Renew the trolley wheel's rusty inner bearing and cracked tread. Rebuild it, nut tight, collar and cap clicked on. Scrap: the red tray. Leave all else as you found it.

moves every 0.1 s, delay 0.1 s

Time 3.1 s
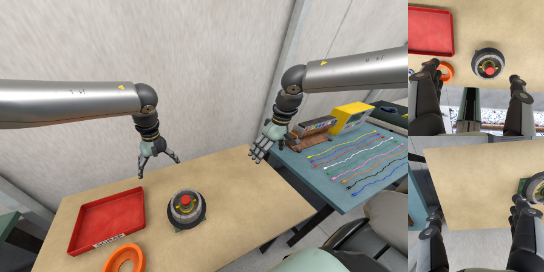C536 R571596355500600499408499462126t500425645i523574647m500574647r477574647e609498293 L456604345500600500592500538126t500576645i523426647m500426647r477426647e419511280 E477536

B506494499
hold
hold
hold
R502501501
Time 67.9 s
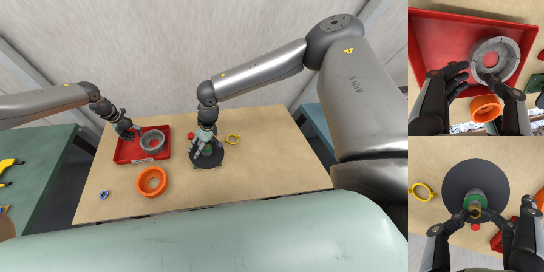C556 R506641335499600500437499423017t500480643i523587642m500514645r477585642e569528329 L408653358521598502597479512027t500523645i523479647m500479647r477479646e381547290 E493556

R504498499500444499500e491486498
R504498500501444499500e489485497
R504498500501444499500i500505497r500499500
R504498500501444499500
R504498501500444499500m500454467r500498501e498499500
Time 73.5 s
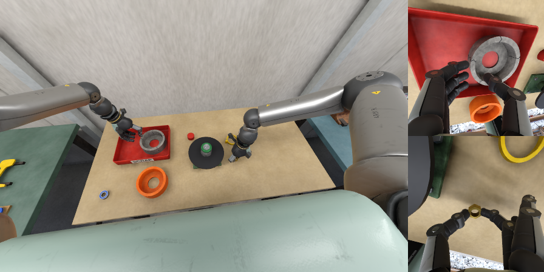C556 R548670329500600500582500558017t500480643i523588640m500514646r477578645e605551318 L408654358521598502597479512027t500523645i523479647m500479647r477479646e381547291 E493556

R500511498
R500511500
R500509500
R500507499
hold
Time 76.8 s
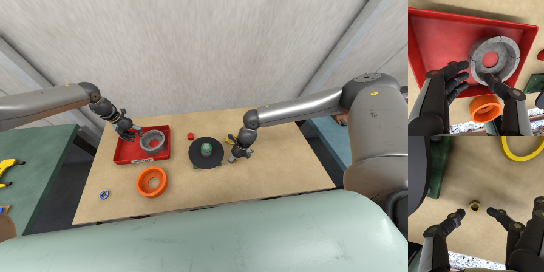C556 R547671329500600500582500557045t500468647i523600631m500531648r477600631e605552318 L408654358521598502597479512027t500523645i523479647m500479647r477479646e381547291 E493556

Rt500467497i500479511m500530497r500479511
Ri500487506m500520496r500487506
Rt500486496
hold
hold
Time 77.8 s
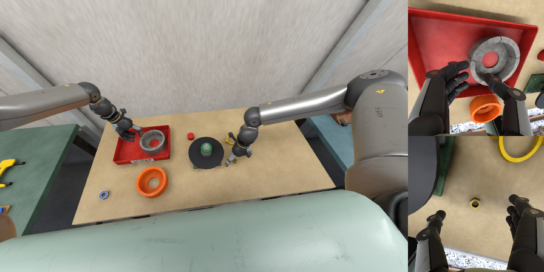C556 R547664329500600500582500557114t500434646i523565647m500565647r477565647e606547318 L408654358521598502597479512027t500523645i523479647m500479647r477479646e381547291 E493556

R478458501t500507500i500490500m500490500r500489500e486474508
R469462503t500506500i500489500m500490500r500489500
R462468505t500506499i500489500m500489500r500489500
R457473504t500507499i500496500m500496500r500496500
R455476504t500508499i500496500m500496500r500496500
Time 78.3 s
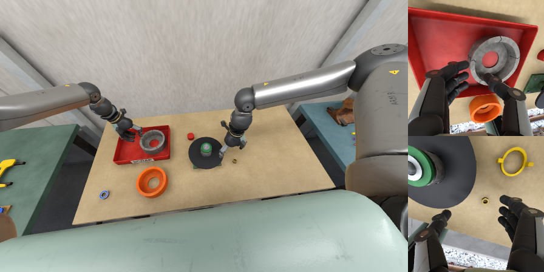C556 R534646331500600500582500557090t500443646i523550647m500550647r477550647e597538323 L408654358521598502597479512027t500523645i523479647m500479647r477479646e381547291 E493556

R455478504t500508500i500496500m500496500r500496500
R457482504t500501501m500497500r500497500
R462495504t500515499i500489499m500489499r500489499
R472510503t500500499i500499500m500499500r500499500
R485524501t500502499i500502500
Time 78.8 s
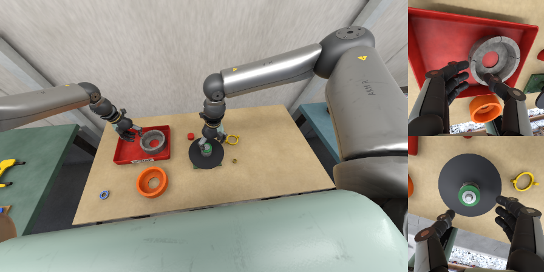C556 R510636334500600500582500557075t500451646i523543647m500544647r477544647e577534329 L408654358521598502597479512027t500523645i523479647m500479647r477479646e381547291 E493556

R497531500m500504500
R502531500
R502527499
R502520499
R501512499
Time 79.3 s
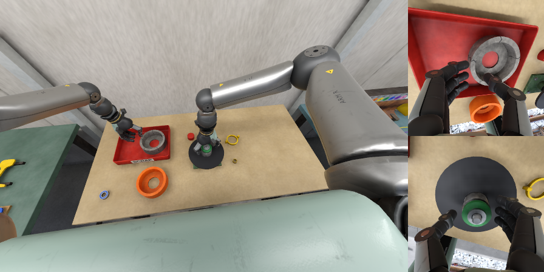C556 R506651335500600499582500557074t500453645i523545647m500545647r477544647e570543330 L408654358521598502597479512027t500523645i523479647m500479647r477479646e381547290 E493556

R501505499
hold
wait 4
Rt500502500i500498500m500498500r500499500
Rt500506500i500495500m500495500r500495500
Rt500509500i500491500m500492500r500492500
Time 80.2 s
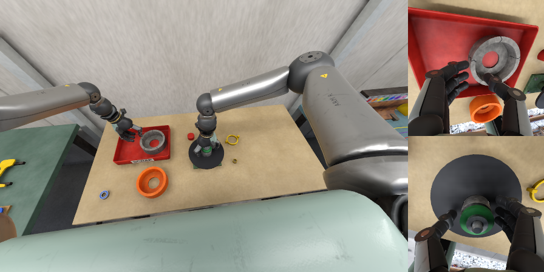C556 R506655335500600500582500557074t500454645i523545647m500545647r477544647e570546331 L408654358521598502597479512027t500523645i523479647m500479647r477479646e381547291 E493556

Rt500511500i500489500m500490500r500489500
Rt500512500i500489500m500489500r500489500
Rt500512500i500489500m500488500r500488500
Rt500501500i500497500m500499500r500496500
R501500499t500513497i500496499m500492498r500496498
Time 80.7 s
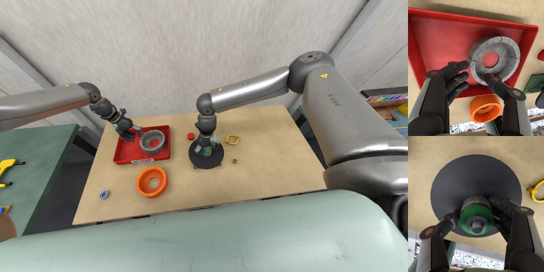C556 R506655335500600500582500557054t500464645i523530647m500536647r477531647e570546331 L408654358521598502597479512027t500523645i523479647m500479647r477479646e381547291 E493556

Rt500527491i500490497m500484496r500491497
Rt500537485i500485495m500477494r500485495
Rt500534486i500486496
R501496499t500536486i500484496m500473494r500482496
R501491499t500535486e499492500
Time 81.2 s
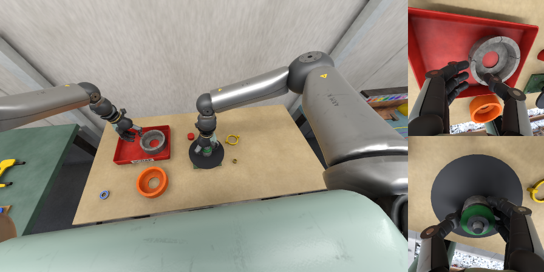C556 R506655335500600500582500557051t500468644i523527645m500537647r477528646e570546331 L408654358521598502597479512027t500523645i523479647m500479647r477479646e381547291 E493556

R501484499r500482495
R501477499
R500469499
R501466498
R501467499
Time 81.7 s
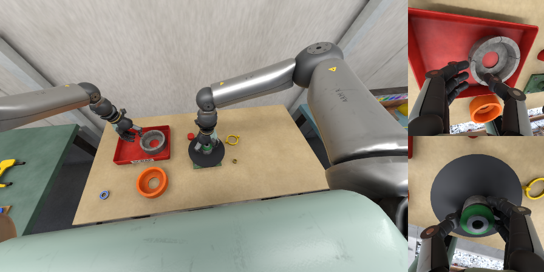C556 R506647335500600500582500557051t500468644i523527646m500537647r477527646e571540330 L408654358521598502597479512027t500523645i523479647m500479647r477479646e381547290 E493556

R502469499
R503469500
R508471500e507477495
R519476501e513474492
R531483502e524480490
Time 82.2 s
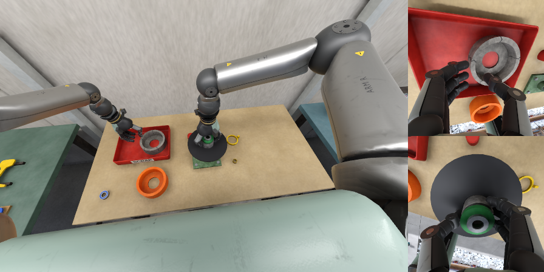C556 R507631335500600500582500558051t500468644i523527646m500537647r477527646e575529328 L408654358521598502597479512027t500523645i523479647m500479647r477479646e381547290 E493556

R537490503e531491490
R538495504e533497490
R538497504e530501490
R539497504e531500488
R538497504e531500486
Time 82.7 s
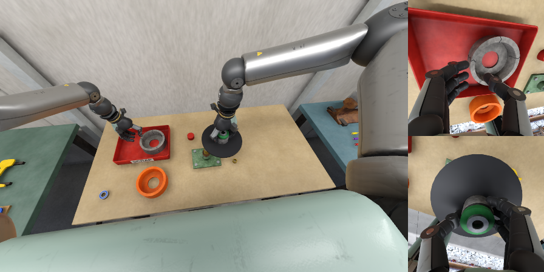C556 R526626337500600500582500558051t500468644i523527646m500537647r477527646e591523322 L408654358521598502597479512027t500523645i523479647m500479647r477479646e380547290 E493556

R537497503e530501485
R538497503e527503485
R538497504e527502484
R537498504e524503484
R538497504e524501482
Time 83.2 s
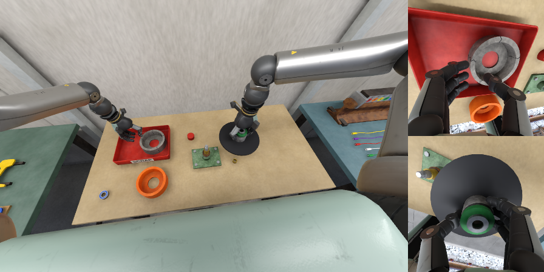C556 R546626340500600500582501558051t500468644i523527646m500537647r477527646e608524313 L408654358521598502597479512027t500523645i523479647m500479647r477479646e380547290 E493556

R537497503
R535497503
R529498502
R523497502
R516497501
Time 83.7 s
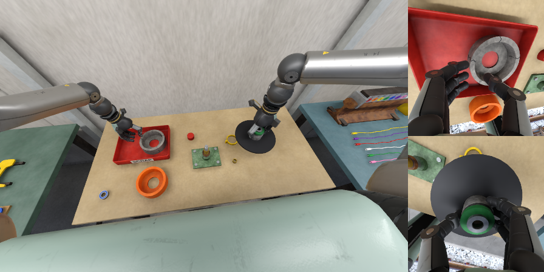C556 R565626342499600500582501558051t500468644i523527646m500537647r477527646e621526303 L408654358520598502597479512027t500523645i523479647m500479647r477479646e380547290 E493556

R509497500
R503497499
hold
hold
hold
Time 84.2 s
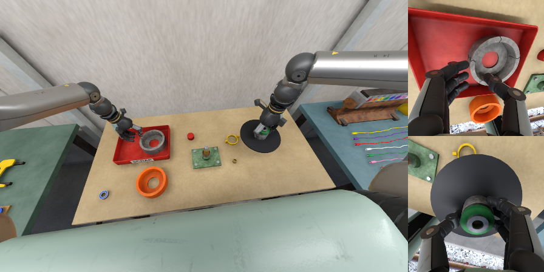C556 R570626343500600500582500558051t500468644i523527646m500537647r477527646e624527300 L408654358520598502597479512027t500523645i523479647m500479647r477479646e380547290 E493556

R500497499
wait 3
Lt500503502i500496501m500497501r500495502
Lt500515505i500481503m500485504r500479504
Rm500472493 Lt500530505i500454502m500466504r500446498
Lt500543501i500433487m500456500r500437489
Lt500539496i500447484m500463496r500449484
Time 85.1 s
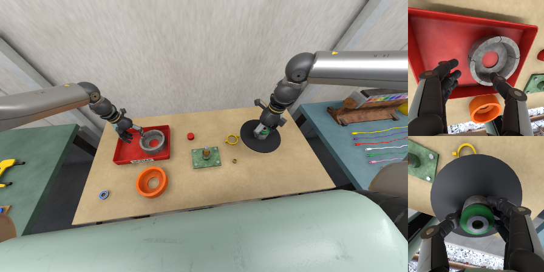C556 R570626343500600500582500558051t500468644i523527646m500537647r477527646e624527300 L408654358520598502597479512069t500542650i523447651m500455652r477443650e380547290 E493556

Lr500472486
Lt500514495i500486491r500486491
Li500492494r500491493
Li500494495r500493494
L503498498500498500500t500498499i500494496m500503499
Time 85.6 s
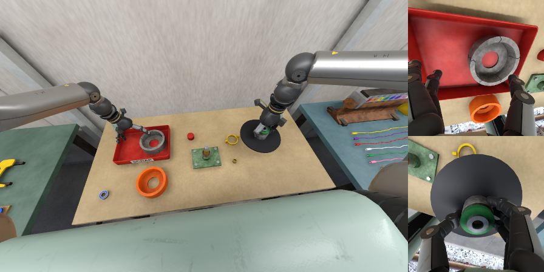C556 R570626343500600500582500558051t500468644i523527646m500537647r477527646e624527300 L408654358520598502597479512126t500574645i523402633m500427647r477401632e380547290 E493556

L509497497500496500500t500494500m500506500
L518495494500492501500t500491500m500509500
L529492491500487502500t500490500m500510500
L539490490499482503500t500490500m500510500
L547488488499478503500t500492500m500510500e508498509
